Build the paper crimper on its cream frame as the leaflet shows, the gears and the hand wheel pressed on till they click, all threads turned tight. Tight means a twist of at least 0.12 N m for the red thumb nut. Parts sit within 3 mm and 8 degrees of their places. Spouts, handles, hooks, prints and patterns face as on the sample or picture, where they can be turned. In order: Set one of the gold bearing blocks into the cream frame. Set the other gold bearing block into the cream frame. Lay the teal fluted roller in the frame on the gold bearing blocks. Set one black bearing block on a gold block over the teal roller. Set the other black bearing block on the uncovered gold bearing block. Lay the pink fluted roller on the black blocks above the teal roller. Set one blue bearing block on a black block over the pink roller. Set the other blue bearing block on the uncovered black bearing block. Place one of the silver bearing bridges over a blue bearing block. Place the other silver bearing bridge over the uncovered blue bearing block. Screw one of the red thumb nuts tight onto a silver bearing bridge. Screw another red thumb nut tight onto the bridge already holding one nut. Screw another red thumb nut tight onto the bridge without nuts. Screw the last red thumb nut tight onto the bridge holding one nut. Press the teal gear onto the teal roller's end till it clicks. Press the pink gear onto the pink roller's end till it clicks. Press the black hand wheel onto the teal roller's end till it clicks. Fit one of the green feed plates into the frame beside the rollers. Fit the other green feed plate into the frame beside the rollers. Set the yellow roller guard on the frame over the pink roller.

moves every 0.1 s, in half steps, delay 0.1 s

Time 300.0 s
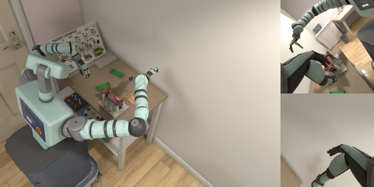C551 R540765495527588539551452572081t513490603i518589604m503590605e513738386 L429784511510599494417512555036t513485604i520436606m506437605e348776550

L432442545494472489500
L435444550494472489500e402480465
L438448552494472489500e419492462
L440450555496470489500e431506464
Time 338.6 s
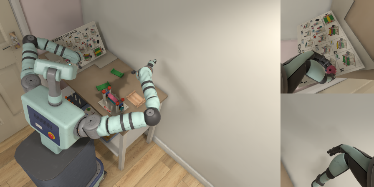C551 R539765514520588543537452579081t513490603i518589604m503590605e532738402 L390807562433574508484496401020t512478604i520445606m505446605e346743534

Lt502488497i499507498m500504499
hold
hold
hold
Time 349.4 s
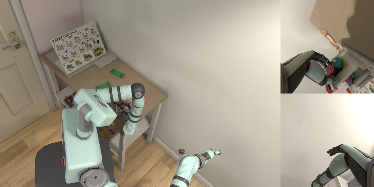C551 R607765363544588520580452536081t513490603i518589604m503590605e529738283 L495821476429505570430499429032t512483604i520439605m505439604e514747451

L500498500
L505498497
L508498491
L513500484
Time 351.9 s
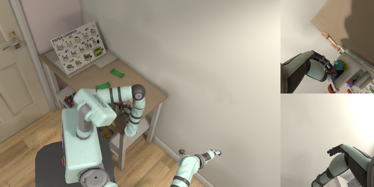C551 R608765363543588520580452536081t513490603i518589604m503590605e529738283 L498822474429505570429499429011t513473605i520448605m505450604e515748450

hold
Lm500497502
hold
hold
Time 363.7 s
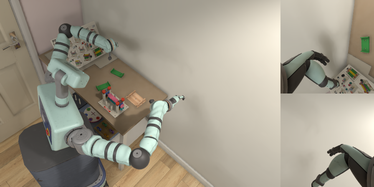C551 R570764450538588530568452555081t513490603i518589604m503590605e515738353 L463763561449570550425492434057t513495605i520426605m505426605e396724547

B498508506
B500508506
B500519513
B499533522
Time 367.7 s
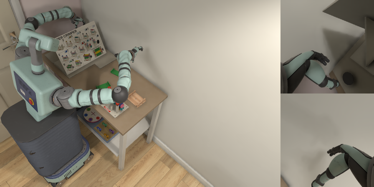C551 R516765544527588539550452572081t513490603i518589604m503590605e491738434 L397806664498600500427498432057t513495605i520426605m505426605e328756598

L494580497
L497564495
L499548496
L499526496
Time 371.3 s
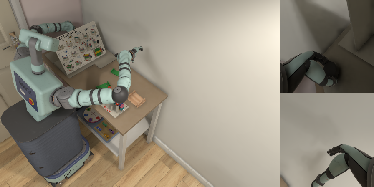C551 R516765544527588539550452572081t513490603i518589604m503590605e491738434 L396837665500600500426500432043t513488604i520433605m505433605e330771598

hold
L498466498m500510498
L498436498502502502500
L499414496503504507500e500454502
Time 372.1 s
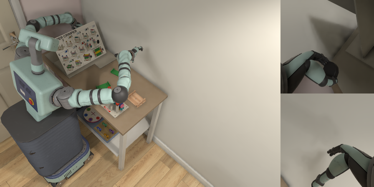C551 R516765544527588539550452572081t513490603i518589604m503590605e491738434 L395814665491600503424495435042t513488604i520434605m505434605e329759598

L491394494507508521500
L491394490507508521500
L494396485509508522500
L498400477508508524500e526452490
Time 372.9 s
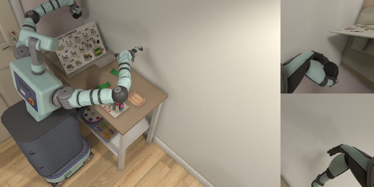C551 R516765544527588539550452572081t513490603i518589604m503590605e491738434 L394770658461591517421477443042t513488604i520434605m505434605e334738594

L545460416510508522500
L551480411510508522500
L556494410510508522500
L557508412511508520500
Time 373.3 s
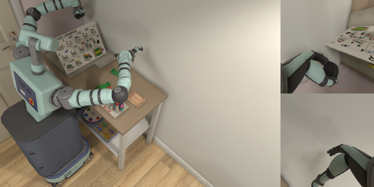C551 R516765544527588539550452572081t513490603i518589604m503590605e491738434 L404761638446579529423467446042t513488604i520434605m505434605e342730591

L559522417509508518500
L550536429508506515500
L542546444508506513500e551504488
L526550464505506509500e537510494
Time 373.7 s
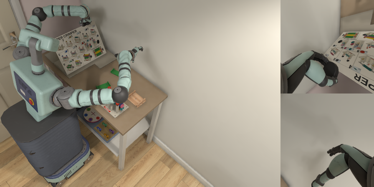C551 R516765544527588539550452572081t513490603i518589604m503590605e491738434 L415766623439570537424461447042t513488604i520434605m505434605e351728588

L511546482503504505500
L501526492
L498506498500500500500
hold
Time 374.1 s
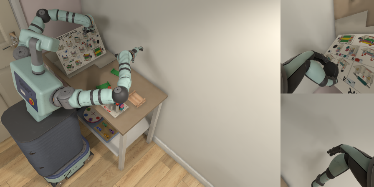C551 R516765544527588539550452572081t513490603i518589604m503590605e491738434 L419775618436565541425459448042t513488604i520434605m505434605e356730588

hold
hold
hold
L496496501
L496498501
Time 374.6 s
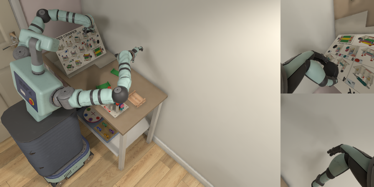C551 R516765544527588539550452572081t513490603i518589604m503590605e491738434 L419775618436565541425459448042t513488604i520434605m505434605e356730588

L496498499
hold
hold
hold
B499496499
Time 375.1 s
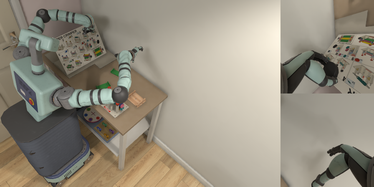C551 R516765544527588539550452572081t513490603i518589604m503590605e491738434 L419775619436565541425459448042t513488604i520434605m505434605e356730588

B497489498
B494480496
B492472494
B490465492
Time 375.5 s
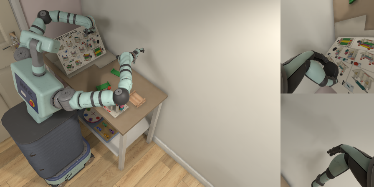C551 R519765538528588539550452572081t513490603i518589604m503590605e493738429 L423776613437566541424459449042t513488604i520434605m505434605e359730584

B488459491
B486453489
B484447488
B483443487
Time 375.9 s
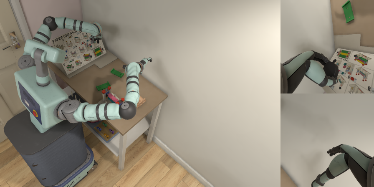C551 R534765511529588538553452570081t513490603i518589604m503590605e504738402 L440776590438566543423459452042t513488604i520434605m505434605e376730562

B482440487
B482437486
B481435485
B480434485
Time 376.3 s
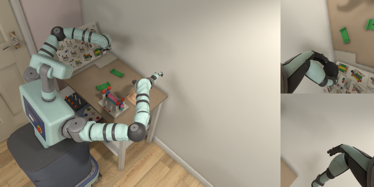C551 R548765482530588537556452568081t513490603i518589604m503590605e513738379 L458775565440565546421459454042t513488604i520434605m505434605e390730543

B480435485
B481436486
L496496501500500500500 B482438486
B483442487
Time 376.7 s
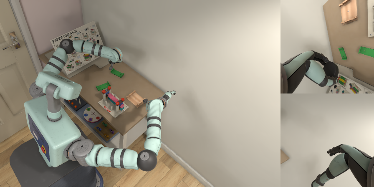C551 R564765447532588536559452565081t513490603i518589604m503590605e524738346 L477775534442565549419459458042t513488604i520434605m505434605e408730515

B484446488
B486451489
B488457490
B489463492
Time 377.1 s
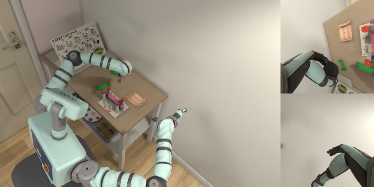C551 R576765418533588535561452563081t513490603i518589604m503590605e532738318 L492775508444565551418459461042t513488604i520434605m505434605e423730491

B491470494
B494478495
B496486496
B498494498
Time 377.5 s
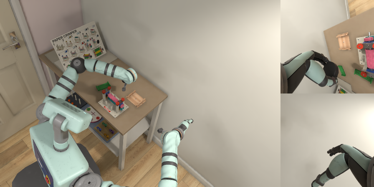C551 R581765403534588534562452562081t513490603i518589604m503590605e536738302 L499775495445565552417459462042t513488604i520434605m505434605e431730478

hold
hold
hold
hold
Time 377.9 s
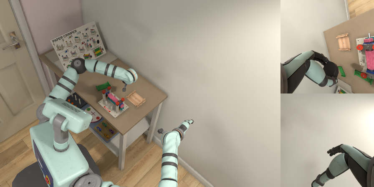C551 R581765403534588534562452562081t513490603i518589604m503590605e536738300 L500776495445565552417459463042t513488604i520434605m505434605e432730476

hold
hold
L496498499
hold
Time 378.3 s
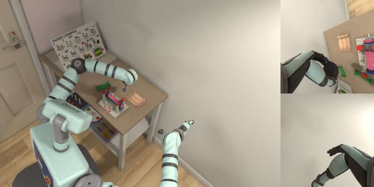C551 R581765403534588534562452562081t513490603i518589604m503590605e536738300 L500775494445565552417459463042t513488604i520434605m505434605e432730476

hold
L512512480503500507500
L525528460506502513500
L531544448509504520500
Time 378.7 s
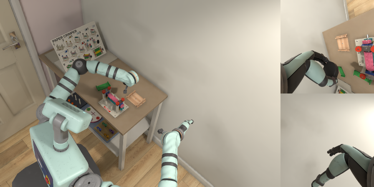C551 R581765403534588534562452562081t513490603i518589604m503590605e536738300 L501778492443562553418457462042t513488604i520434605m505434605e434731475

L530558442512504522500
L522566443514504525500
L515570446514504527500
L509572449513504529500
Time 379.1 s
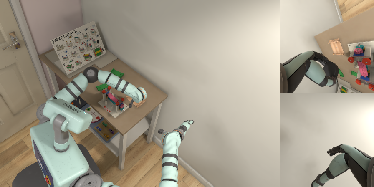C551 R581765403534588534562452562081t513490603i518589604m503590605e536738300 L508791480434545560426446460042t513488604i520434605m505434605e449736466

L504574452513504529500
L501576456516504527500
L499580459516504527500
L498584463514504527500
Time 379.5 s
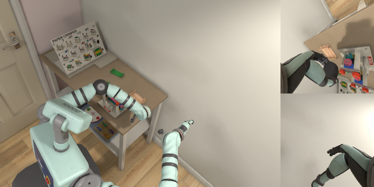C551 R581765403534588534562452562081t513490603i518589604m503590605e536738300 L509810468428520566440434454042t513488604i520434605m505434605e465751450

L498584465514504525500
L496578473513504520500
L492566487510504516500
L478538509
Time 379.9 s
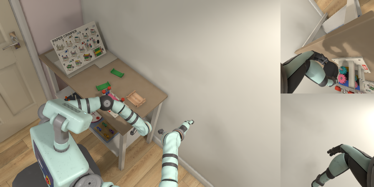C551 R581765403534588534562452562081t513490603i518589604m503590605e536738300 L509826463427502569450430449042t513488604i520434605m505434605e470766440

L467510525
L476498520
L489496506500500500500
L496496499
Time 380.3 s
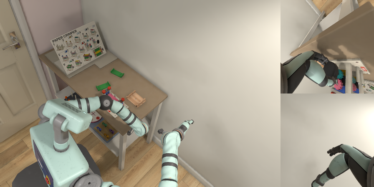C551 R581765403534588534562452562081t513490603i518589604m503590605e536738300 L505829466428500569451430449042t513488604i520434605m505434605e469769443

hold
hold
hold
L493496503
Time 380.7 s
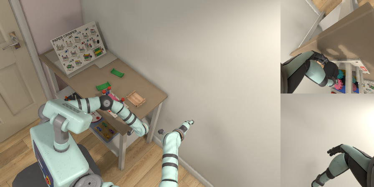C551 R581765403534588534562452562081t513490603i518589604m503590605e536738300 L505829466428500569451429449042t513488604i520434605m505434605e469769443

L491496505504498499500
L491496507507498497500
L492496509505498497500
L490496509505498497500
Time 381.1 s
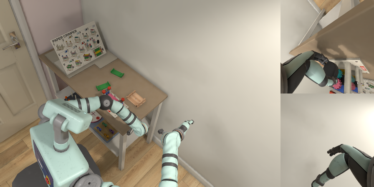C551 R581765403534588534562452562081t513490603i518589604m503590605e536738300 L504829467427499568451432446042t513488604i520434605m505434605e469768443

L488498508
L489496506
L491496507t500480497i500509499
L491496507
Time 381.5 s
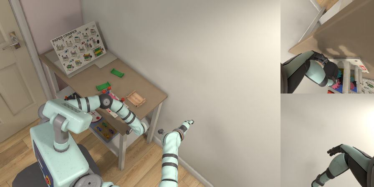C551 R581765403534588534562452562081t513490603i518589604m503590605e536738300 L502829469427498568450433445042t513488604i520434605m505434605e468768445

L489496506
L489496506t500483497i499508499m499509498
L489496506t500486498i499506500m499508499
L491498505t501486498
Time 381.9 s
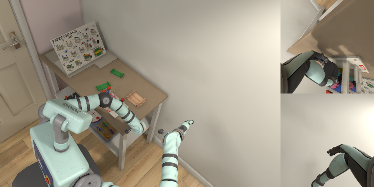C551 R581765403534588534562452562081t513490603i518589604m503590605e536738300 L501829471427498568450433445042t512488604i521434605m505433605e468766447

Li499507499
L496496501m500508498
hold
hold
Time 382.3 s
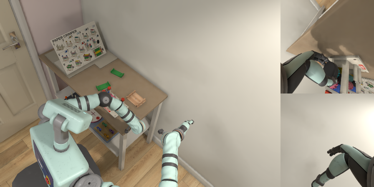C551 R581765403534588534562452562081t513490603i518589604m503590605e536738300 L500829471427498568450433445042t512488605i521434605m505433606e467766447

L493496503t501484497i498508499m500509498
L491496505t501482497i498509499m500510498
L491496507t502480496i498510499m500511497
L491496507t502477495i499511498m500512497
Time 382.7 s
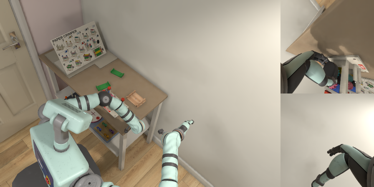C551 R581765403534588534562452562081t513490603i518589604m503590605e536738300 L500829472427498568450433445042t512488604i521434605m505434605e467766448

L488496508t502476495i499512498
L486496510
L486496514
L483496515
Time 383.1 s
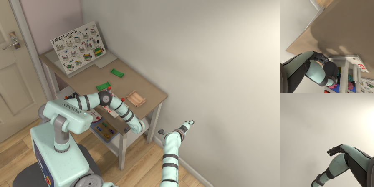C551 R582765402534588534563452562081t513490603i518589604m503590605e536738300 L499829472427499568450433445041t513488604i521435605m505434605e467765449

hold
hold
L481496517t502474494i498513498m500513497
L479496519t502472493i498514498m499514497
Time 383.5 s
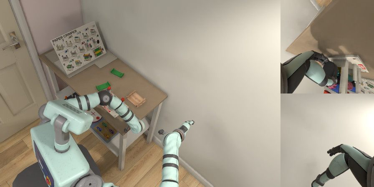C551 R582765402534588534562452562081t513490603i518589604m503590605e536738300 L499829472427499568450433445041t513488604i521435605m505434605e467765449

L478496521
L476496522t502471493
L476496522
hold
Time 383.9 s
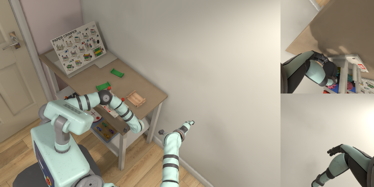C551 R582765402534588534563452562081t513490603i518589604m503590605e536738300 L499829472427499568450433445040t513487604i521435605m505434605e466764450

Lm500514497
hold
L481496519
L493496507
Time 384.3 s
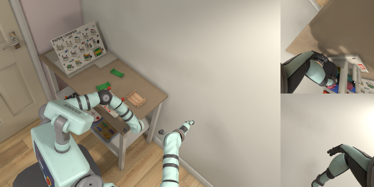C551 R582765402534588534562452562081t513490603i518589604m503590605e536738300 L499829472427499568450433445040t513487604i521435605m504434604e466764450

L503496494
L505496493
L506496491
L505496493t501479495i498511498m500511497
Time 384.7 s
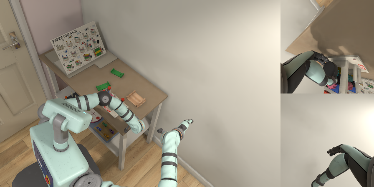C551 R581765404534588534562452562081t513490603i518589604m503590605e536738300 L500829471427499568450433445040t513487605i521435605m504434605e467766447

Lt501481496i498510498
L498496498t501479495i498511498
Lt502476494i498513498m500513497
Lt502472492i498515497m500515496
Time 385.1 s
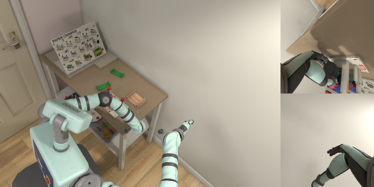C551 R581765403534588534562452562081t513490603i518589604m503590605e536738300 L500829471427498568450433445041t513487605i521434605m504434605e467766447

L494496501
L491496505
L491496505
Lt501480495i499511498m501511497
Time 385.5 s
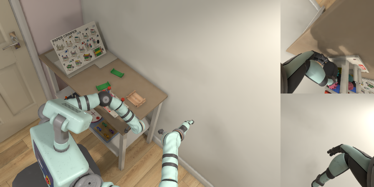C551 R582765403534588534562452562081t513490603i518589604m503590605e536738300 L500829472427498568450433445040t513487604i520434605m504434605e467766448

hold
Lt500481496i499510498
Lt501478496i498511499
Lt501482497i498508499m500509498
Lt500494500i499503500m500503500
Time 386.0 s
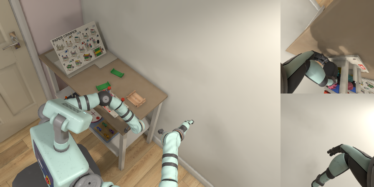C551 R581765403534588534562452562081t513490603i518589604m503590605e536738300 L499829472427499568450433445041t513488604i521434605m505434605e467766448

Lt500501500i501500500m500499500
Lt500501500i500499500m500499500
Lt500501500i500498500m500498500
Lt500502500i500498500m500498500
Lt500506500i500495500m500495500
Lt500504500i499495500m500495500
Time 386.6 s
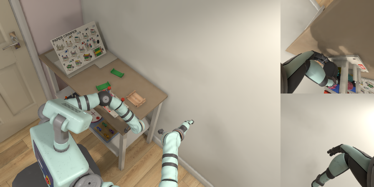C551 R581765403534588534562452562081t513490603i518589604m503590605e536738300 L499829472427498568450433445046t513490605i521432605m505431605e467766448

Li499497500m500497500
Li499500500m500501500
Lt500499500m500501500
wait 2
L515494484498500498500
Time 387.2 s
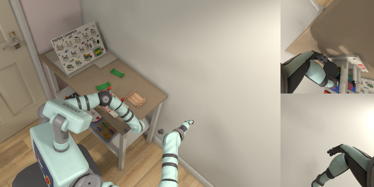C551 R581765403534588534562452562081t513490603i518589604m503590605e536738300 L499829472427498568450433445053t513493605i520428605m505428605e467766448

L533486475497498495500
L534458493491496490500
L529434523485494483500
L525430547481492479500
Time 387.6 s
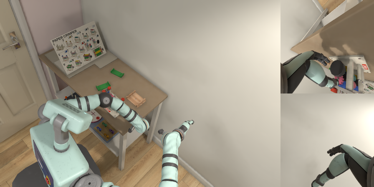C551 R582765402534588534562452562081t513490603i518589604m503590605e536738300 L506823470425506566448433447053t513493605i520428605m505428605e468765445

L520438562480492476500
L515450569480492474500
L508460572480492474500
L500470575480492474500
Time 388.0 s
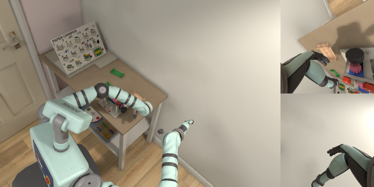C551 R581765403534588534562452562081t513490603i518589604m503590605e536738300 L511812483424530558439436454053t513493605i520428605m505428605e463756455

L491478576482490473500
L482486572482490473500
L472490570482492473500
L464492567483492471500
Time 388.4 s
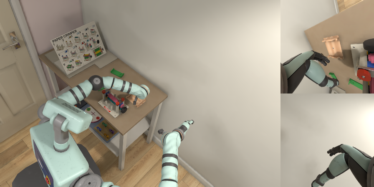C551 R581765403534588534562452562081t513490603i518589604m503590605e536738300 L509809500429553547430443458052t513493605i520428605m505428605e454753466

L457496562483490471500
L452498559482490473500
L448498556483492471500
L443500551483492471500
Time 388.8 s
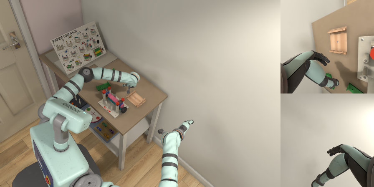C551 R581765403534588534562452562081t513490603i518589604m503590605e536738300 L499810515442575532420456459052t513493605i520428605m505428605e434751482

L439502549485490471500
L436504544485490471500
L432504541485490471500
L430506541487490469500
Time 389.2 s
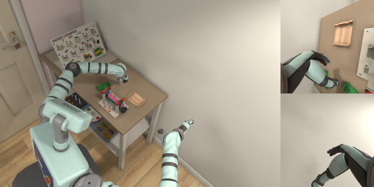C551 R581765403534588534562452562081t513490603i518589604m503590605e536738300 L488811523457588520415468458052t513493605i520428605m505428605e418751488

L427508538487490469500
L421508535487492471500e410498503
L419512533487492471500
L418520531489490472500
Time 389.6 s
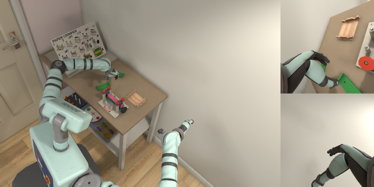C551 R581764403534588534562452562081t513490603i518589604m503590605e536738300 L469815533480598507412485454052t513493605i520428605m505428605e392751490

L418528527491492472500
L434540521492494474500
L451554514493494481500
L475554506496496489500
